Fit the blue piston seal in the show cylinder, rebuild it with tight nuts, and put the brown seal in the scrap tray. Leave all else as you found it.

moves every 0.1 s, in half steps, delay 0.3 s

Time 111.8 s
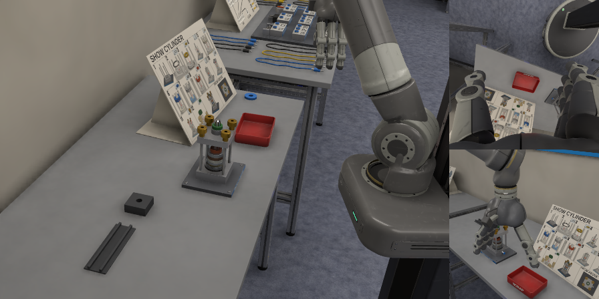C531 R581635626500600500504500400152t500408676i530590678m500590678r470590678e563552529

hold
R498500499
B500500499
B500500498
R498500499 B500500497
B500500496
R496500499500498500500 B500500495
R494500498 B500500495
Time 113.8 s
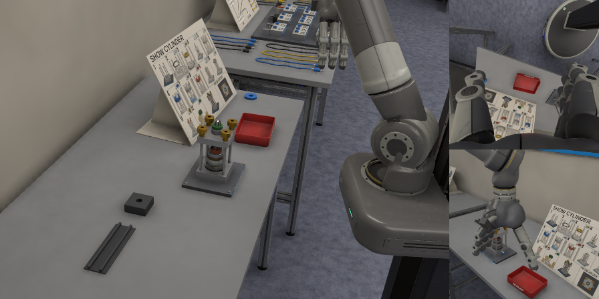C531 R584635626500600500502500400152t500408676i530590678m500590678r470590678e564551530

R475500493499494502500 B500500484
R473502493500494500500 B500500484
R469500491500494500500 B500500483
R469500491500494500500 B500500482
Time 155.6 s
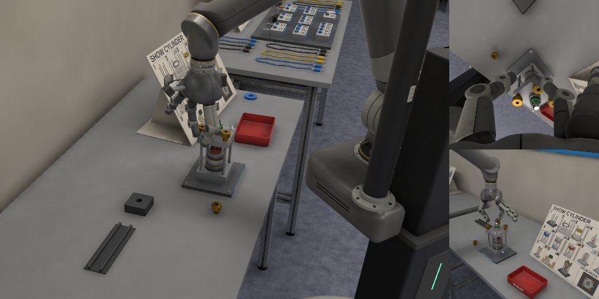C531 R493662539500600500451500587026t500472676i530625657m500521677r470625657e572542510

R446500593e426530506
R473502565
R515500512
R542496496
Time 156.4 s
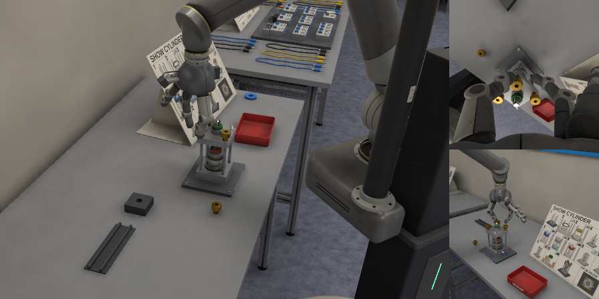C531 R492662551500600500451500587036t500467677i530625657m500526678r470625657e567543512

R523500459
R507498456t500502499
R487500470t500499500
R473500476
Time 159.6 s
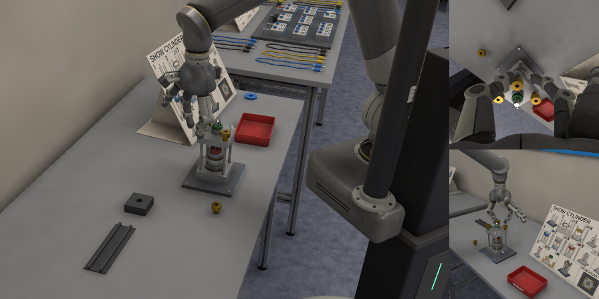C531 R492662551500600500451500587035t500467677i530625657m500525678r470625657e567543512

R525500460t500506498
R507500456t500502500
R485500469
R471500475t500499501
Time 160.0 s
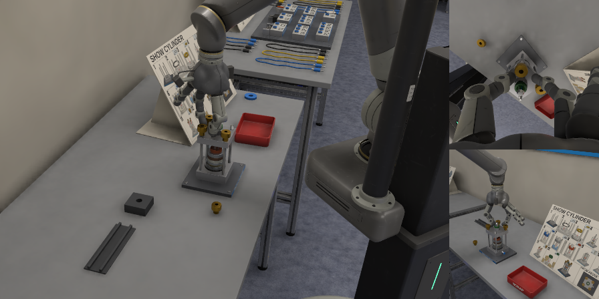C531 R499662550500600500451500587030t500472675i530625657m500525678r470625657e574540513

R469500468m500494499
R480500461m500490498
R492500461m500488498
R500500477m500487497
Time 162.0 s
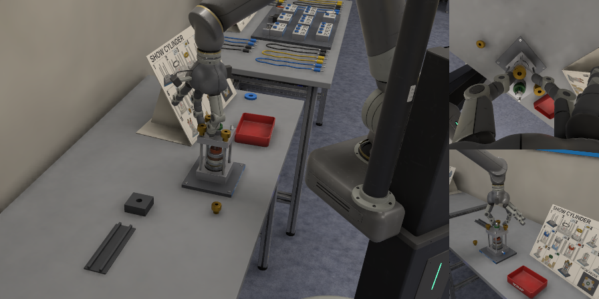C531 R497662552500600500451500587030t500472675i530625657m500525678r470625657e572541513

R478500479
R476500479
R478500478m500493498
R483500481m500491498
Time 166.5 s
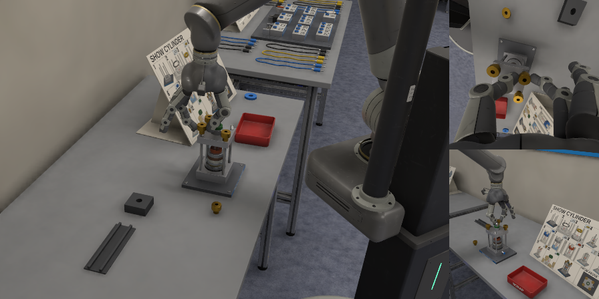C531 R494657549500600500400500510020t500478676i530598675m500522678r470598675e574540517

R406512490i500502499r500502499e416538481
R402540489
R412568490i500499500m500492497r500501500
R432588495t500506498i500496502m500491497r500497502
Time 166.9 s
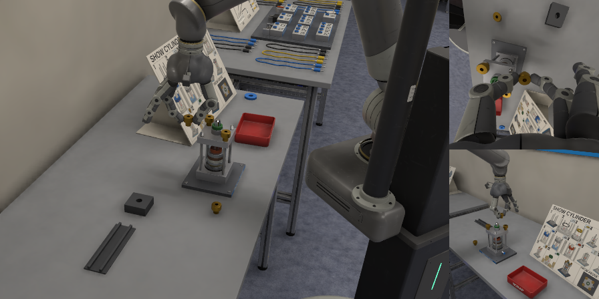C531 R480656547500600500400500510020t500478676i530602673m500522678r470601673e563545514

R452600498t500507498i500495502m500489497r500495502
R472600496t500508497i500495502m500488496
R485590499t500509497i500496502m500487495r500496502
R494570500m500486495e470528496
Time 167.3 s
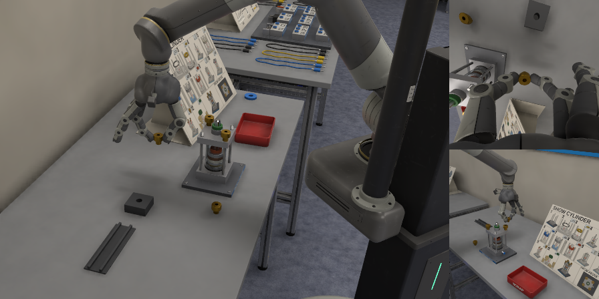C531 R464674545501600500400501510020t500478676i530599674m500521678r470599674e543558513

R500550500r500498501
R502528501
R501510503
hold
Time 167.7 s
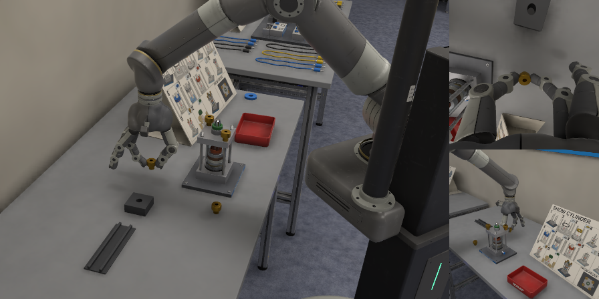C531 R461691545501600500400501510019t500479676i530595676m500521677r470595676e535565513

Rt500506498i500499500m500491497
Rt500503499i500501500m500494498r500501499
R502510501i500504498r500504498
R503526499i500505498r500506498
R501532498t500504499i500505498r500506498
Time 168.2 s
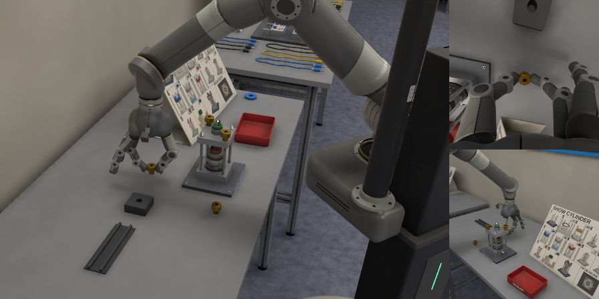C531 R461692545500600500400500510020t500478676i530595676m500521678r470595676e535565513

R500528500m500494498
R500518500t500502499i500500499m500497499r500499500
Rt500500499i500497501m500501500r500497501
R500500500t500498500m500502500
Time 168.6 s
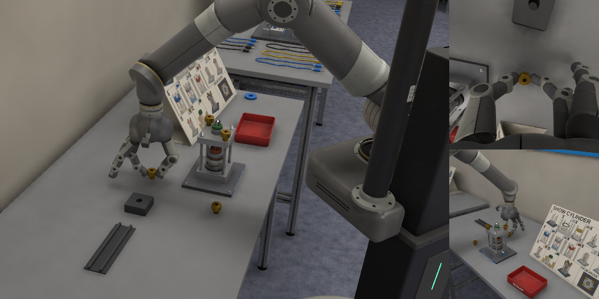C531 R461698545500600500400500510020t500478676i530601674m500521678r470602673e533568514

Rt500497500m500503500
Rt500496500m500504500
Rt500493500i500508496m500505500r500508495
Ri500515491r500516490
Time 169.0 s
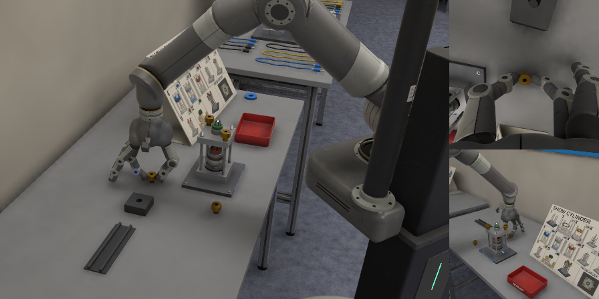C531 R461699545500600500400500510023t500476676i530599674m500523678r470599674e532568514

Ri500516490r500519488
Ri500515489r500516489
Ri500511492r500510493
Ri500508494m500501500r500507495
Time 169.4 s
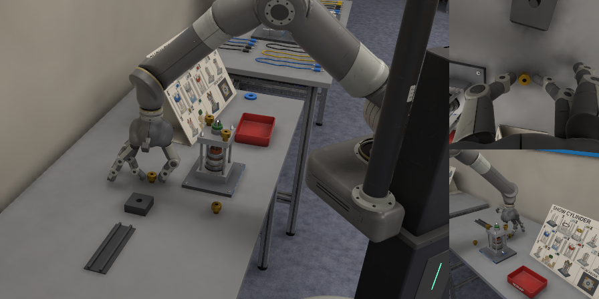C531 R461699545500600500400500510034t500470676i530608669m500528678r470609668e532568514

Ri500505496r500504497
Ri500503497
Rr500501499
Ri500502499
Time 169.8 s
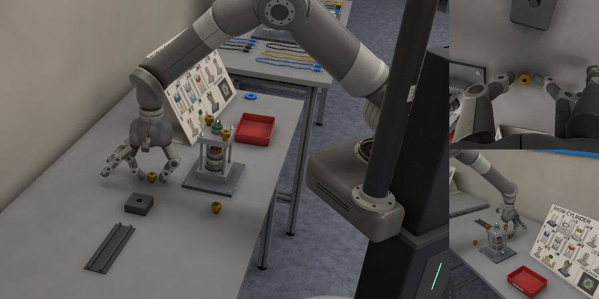C531 R461699545500600500400500510036t500469676i530622659m500529678r470624658e532568514

R500482500
R500458500t500501500
R502430501500496500500t500502500i500499501m500498500
R506408502500488500500t500505499i500497502m500493499r500498502
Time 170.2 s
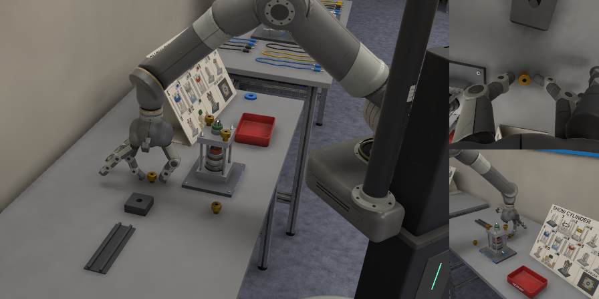C531 R461699545500600500400500510037t500469676i530625656m500529678r470624657e533567514

R511392504500480500500t500501500i500499500m500499500r500500499
R521386507501474498500t500504499i500498501m500495499r500499501e556454503
R531390513501470498500t500499500i500502498m500500501r500501499e560454504
R545398516501470498500t500503499i500500501m500495499r500501499
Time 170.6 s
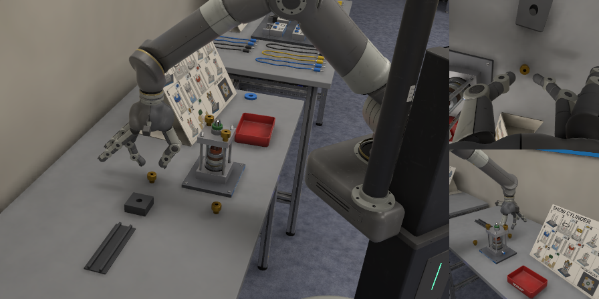C531 R462681545499600500400499503031t500472675i530623658m500526677r470624658e542558515

R565410525501470498500t500499501i500502499m500501501r500503497
R582426531499468497500
R595450537499470497500m500503501r500504496
R604472541501472496500
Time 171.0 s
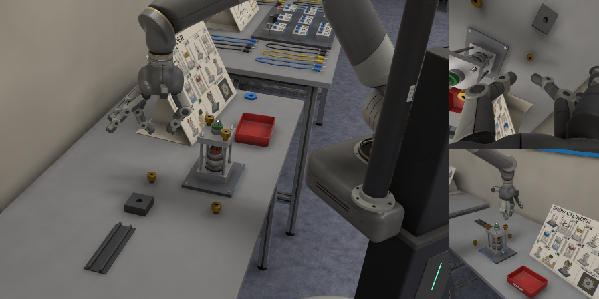C531 R470658548499600501402499481027t500473675i530624657m500523677r470622660e559547517

R597502536501474496500
R581536528499478497500i500501499r500504496
R553556519499486497500
R523552508501494498500
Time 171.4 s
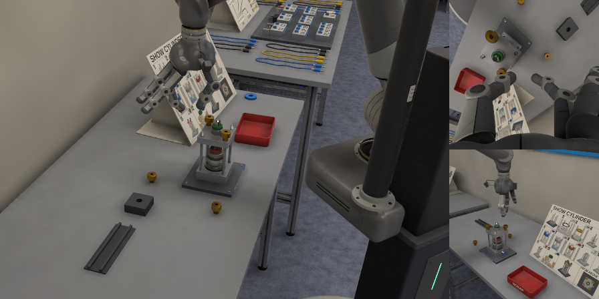C531 R491648556499600500409499459031t500472676i530624658m500525678r470622660e577539521

R504540501
R500530500i500502498
R500518500
hold
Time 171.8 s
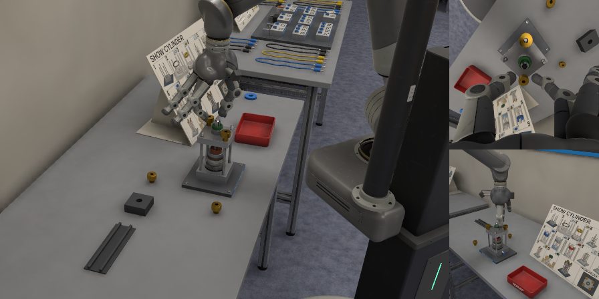C531 R501659560500600500413499451031t500472676i530623658m500526678r470622660e577540522

hold
hold
hold
hold
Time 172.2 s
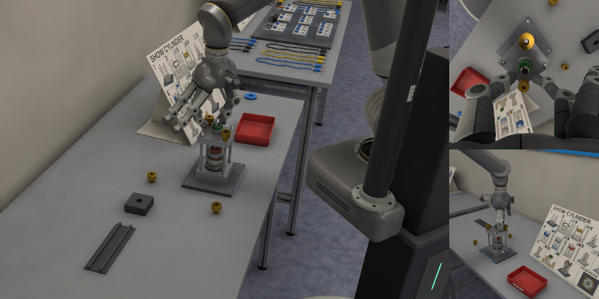C531 R501662560500600500413500451031t500472676i530623659m500526678r470622660e576540522

hold
R487500493
R476500490
R473500503
R480500521e473510497
R477500534
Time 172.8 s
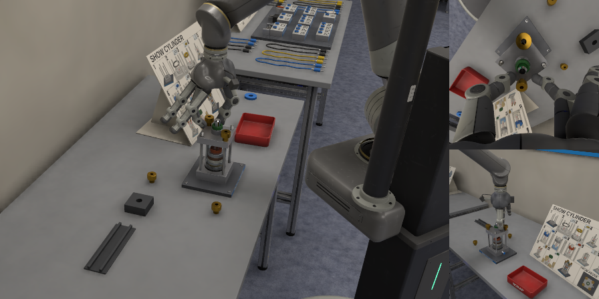C531 R498662559500600500413500451031t500472676i530623659m500526678r470622660e574541522

R466500537t500505499
R456500523t500508498
R467500510t500510498
R531500526t500510497
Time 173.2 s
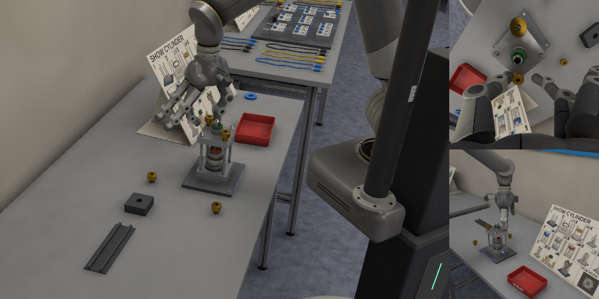C531 R494662565500600500412500452037t500465677i530623659m500526678r470622660e568543522

R590500546500500500500t500508498
R571496527t500502499
R515498486t500498501
R496502463t500497501
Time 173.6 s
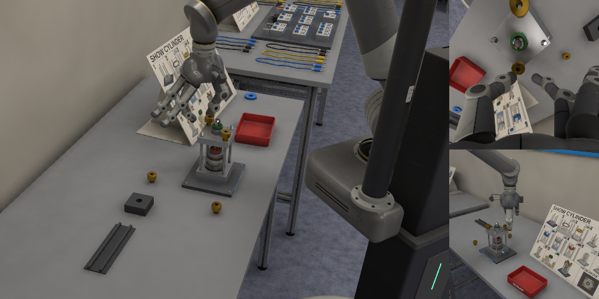C531 R499662571500600500413500451028t500475675i530623659m500526678r470622660e570542525

R508500452m500501500
R519502445
R516502448
R487500466t500499500m500489497
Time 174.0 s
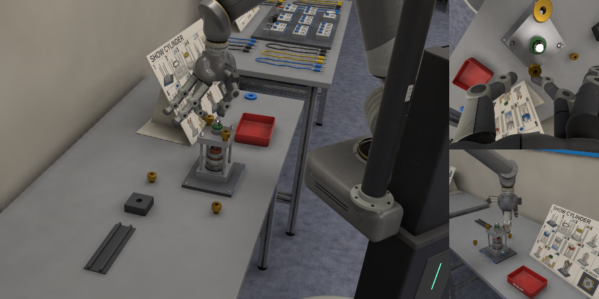C531 R501662566499600500412500452039t500473676i530623659m500535680r470622660e574541524

R461500473m500496499
R461502491m500499500
R474500514
R475500534
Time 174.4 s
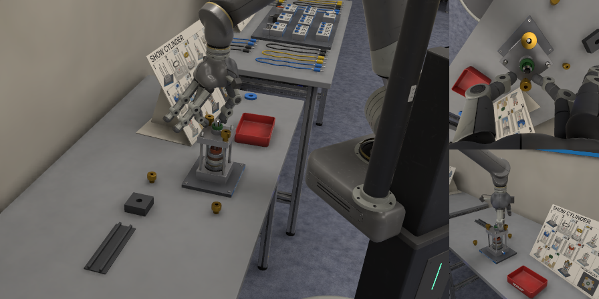C531 R499662559500600500413500451029t500472676i530623659m500525677r470622660e574541522

R467500539t500504499
R456500523t500508498
R467500510t500510498e472512496
R531500528t500511498
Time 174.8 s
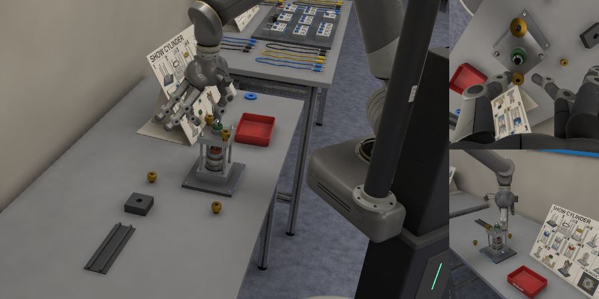C531 R494662565501600500412501452037t500465677i530623659m500525678r470622660e568543523

R588500546t500509498
R571496527t500503500
R517498487t500498500
R496504463t500497501
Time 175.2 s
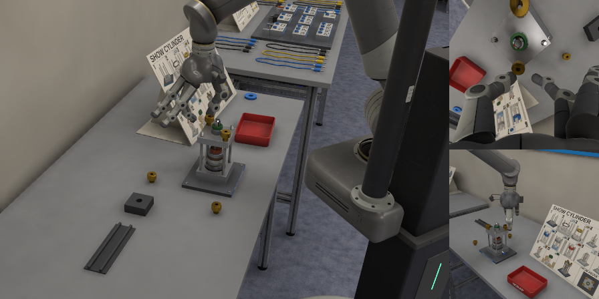C531 R499662571500600500413500451028t500475675i530623659m500525678r470622660e570542525

R508502452t500497501
R519500445m500503501
R518502443
R488500462t500499500m500489498
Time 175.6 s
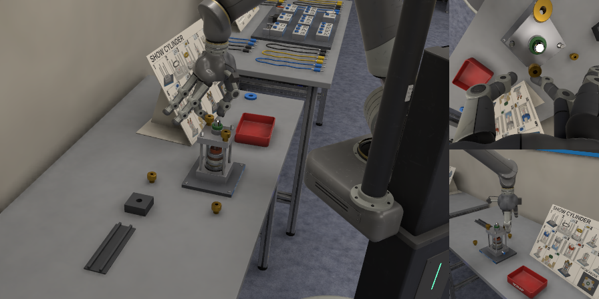C531 R501662567499600500412499452039t500473676i530623659m500535680r470622660e574541524

R461502473m500495499
R460502492m500499500
R474500514
R475498534
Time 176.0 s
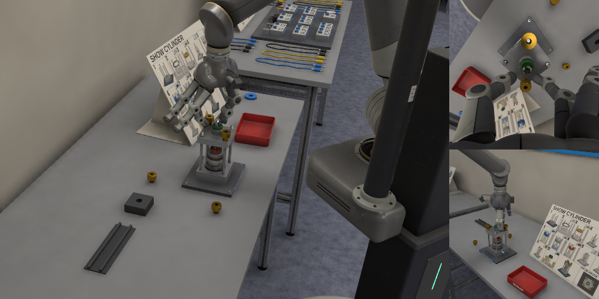C531 R499662559500600500413500451030t500472676i530623659m500525678r470622660e574541522

R467500539t500505499
R456500523t500508498
R467500510t500510498
R531498528t500510498
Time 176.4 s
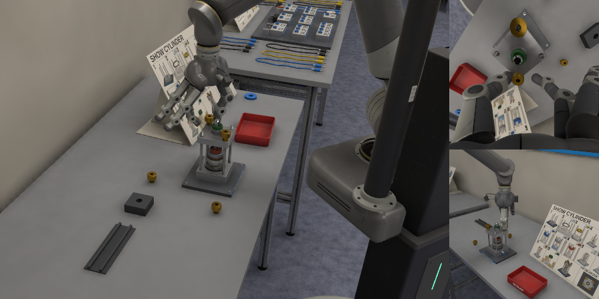C531 R493662565501600500413501451037t500466677i530623659m500525678r470622660e568543523

R588498546t500509498e551480505
R572498525t500502499
R518500485t500498500
R498502463m500499499
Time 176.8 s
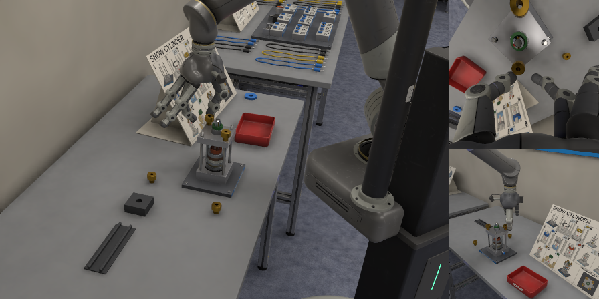C531 R501662572500600500413500451027t500475675i530623659m500526679r470622660e570542525

R508500452t500497501
R519502445
R520502454m500491498
R509500480m500489497
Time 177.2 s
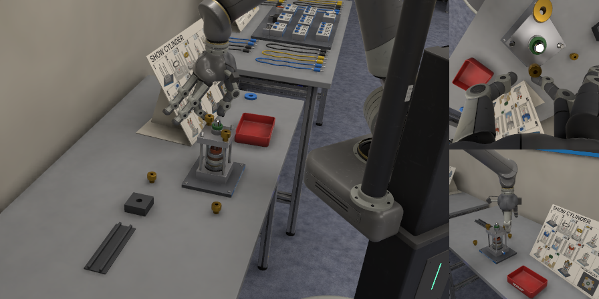C531 R501662566499600500412500452039t500473676i530623659m500535680r470622660e574541524

Rm500495499
Rm500499500
hold
hold
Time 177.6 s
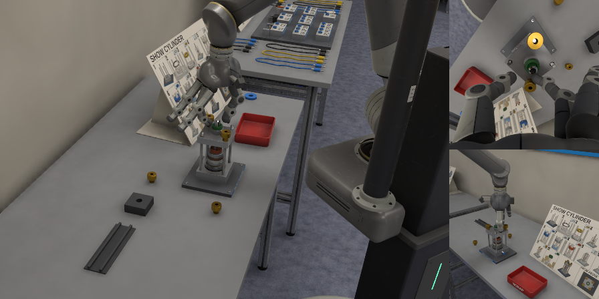C531 R504662562500600500413500451030t500472676i530623659m500525677r470622660e577540522

hold
R477500486m500501500
R457500477
R460502492
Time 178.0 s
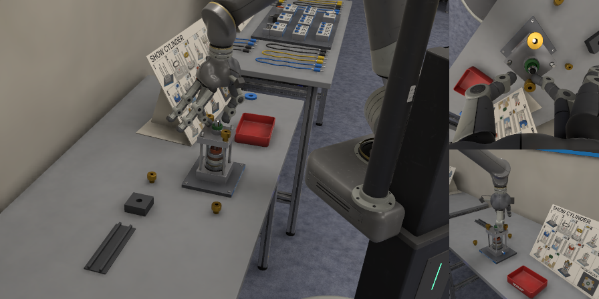C531 R503662562500600500413500451030t500472676i530623659m500525678r470622660e577540522

R473500516
R476498532
R466500537t500505499
R456500523t500508498
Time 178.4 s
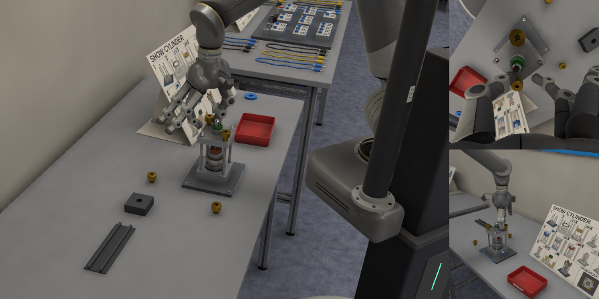C531 R497662560501600500412501452035t500468677i530623659m500526678r470622660e571542522

R467500510t500510497
R531500526t500510497
R590500546t500509498
R573496528t500503500
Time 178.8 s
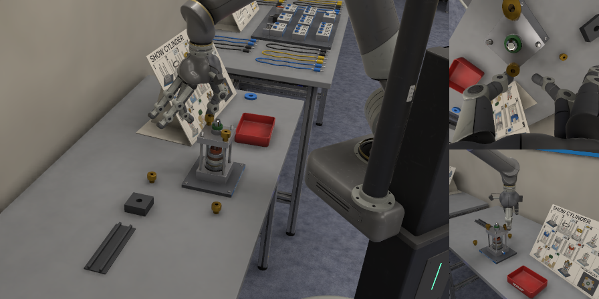C531 R490662566501600500413501451032t500471676i530623659m500526678r470622660e564545524

R517498487t500498501
R496502463m500499500
R508500452t500497501m500501501
R519500445
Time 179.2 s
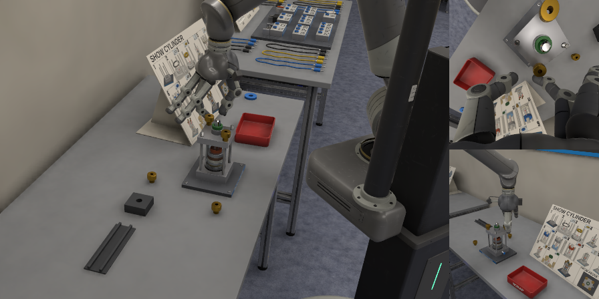C531 R501662571499600500413500451026t500475675i530623659m500525677r470622660e573541525

R517502451
R487502466t500499500m500490498
R461502473m500496499e473508486
R461500491m500499499
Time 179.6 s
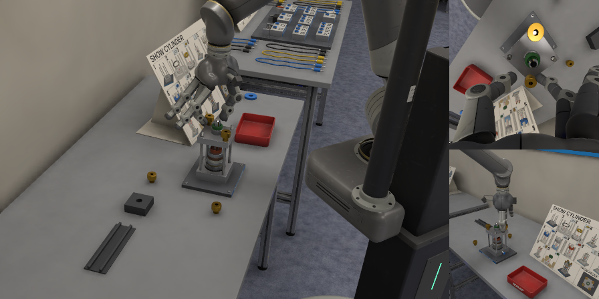C531 R503662562500600500413500452033t500473676i530623659m500529679r470622660e577540523

R474500514
R475498534m500501500
R465500539
R456500523t500508498
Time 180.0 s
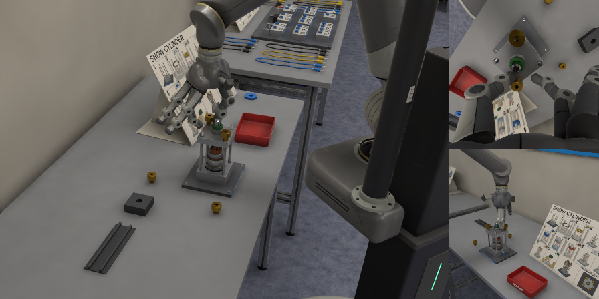C531 R497662560501600500412501452034t500468677i530623659m500525678r470622660e571542522

R467500510t500510498
R531498528t500511498
R590500546t500509498
R572498525t500503499
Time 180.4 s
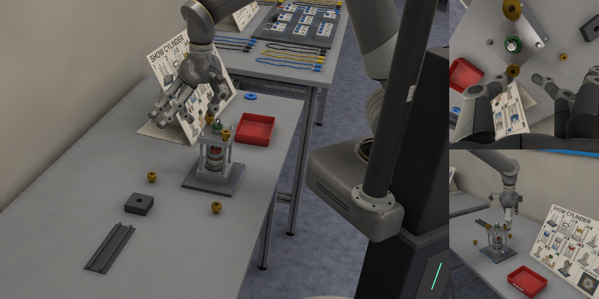C531 R490662566501600500413501451034t500468676i530623659m500526678r470622660e564545524

R517498487t500498500
R496502463t500497501
R508500452t500497501
R520500448
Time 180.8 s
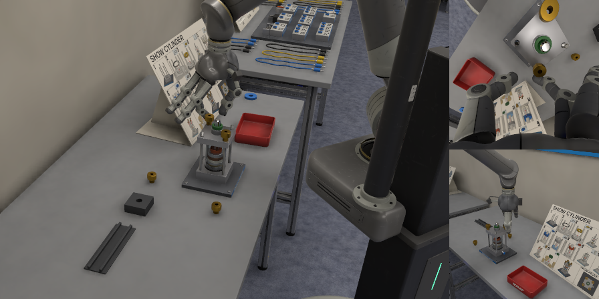C531 R501662571499600501412500452027t500475675i530623659m500524678r470622660e573541525

R515502458m500490498
R484502467m500489498
R461500472m500495499
R463500491m500499500
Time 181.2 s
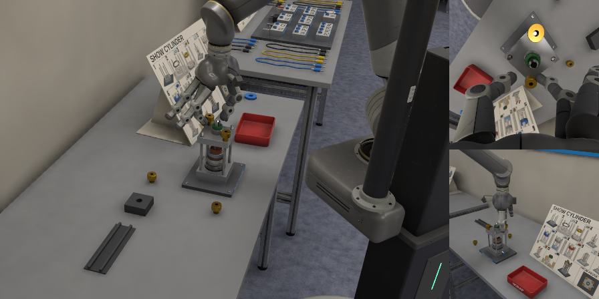C531 R503662561500600500413500451031t500473676i530623659m500527678r470622660e577540523

R473500516m500501500
R475500534
R466500537t500504499e465512503
R456500523t500508498
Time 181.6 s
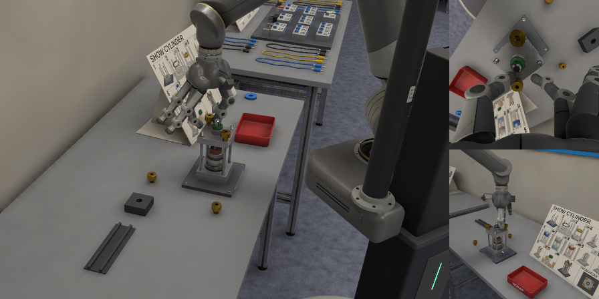C531 R497662560501600500412501452033t500468677i530623659m500524678r470622660e571542523

R467500510t500509498
R531500528t500511497
R589500548t500509498
R570496524t500503499
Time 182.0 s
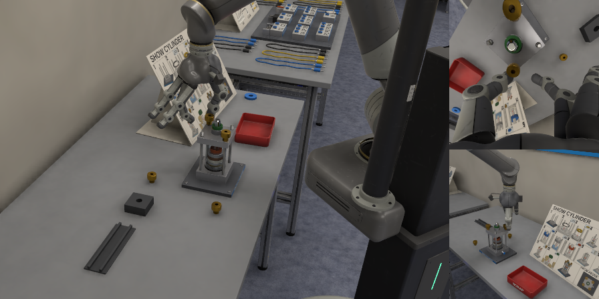C531 R490662566501600500413501451034t500468677i530623659m500525678r470622660e564544523

R517498487t500498501
R496502463t500497501
R508500452t500497501
R518500443m500506502
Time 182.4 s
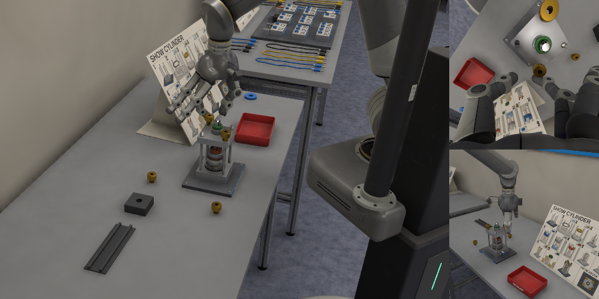C531 R501662572499600500413500451025t500475675i530623658m500524677r470622660e572541525

R519502433
R517502432m500505501
R520504443m500497499
R505498493m500495498
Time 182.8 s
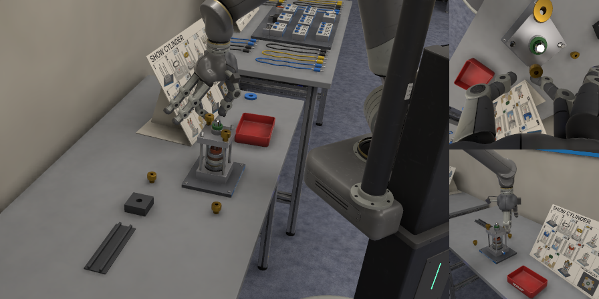C531 R501662569498600502411499454035t500473676i530623658m500531680r470622660e575540524

R499502508m500497499
R496500501
R481500493
R464502494
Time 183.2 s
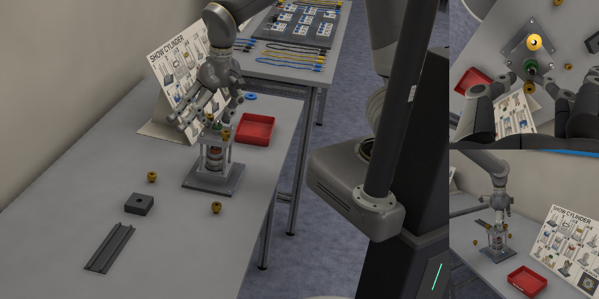C531 R503662562500600500413500451031t500473676i530623658m500527678r470622660e577540523

R465502503
R474500514
R479498524499498502500
R477500528
